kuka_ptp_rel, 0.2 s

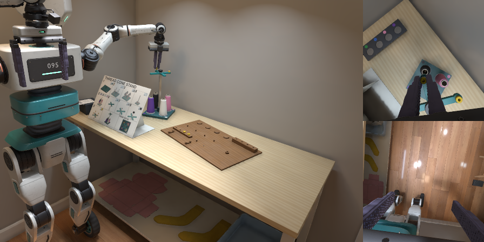R joints 150 28 -122 87 -40 97 -133, 410 -162 458, 0 0 -100, 0 -100 0, 128. L joints 53 127 -60 69 -82 99 -83, 43 769 324, -18 10 -98, 50 86 -1, 13. Torso joints 400. Base. Camera 1286 -567 701, -55 74 -39, 78 62 6

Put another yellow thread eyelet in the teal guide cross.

R: PTP_REL {A1 -0.02, A2 -0.09, A3 0.02, A4 -0.06, A5 0.02, A6 0.01, A7 0.02}
L: PTP_REL {A1 0.04, A2 -0.36, A3 -0.31, A4 -0.45, A5 -0.10, A6 -0.28, A7 -0.20}
L: GRIP(0.0)
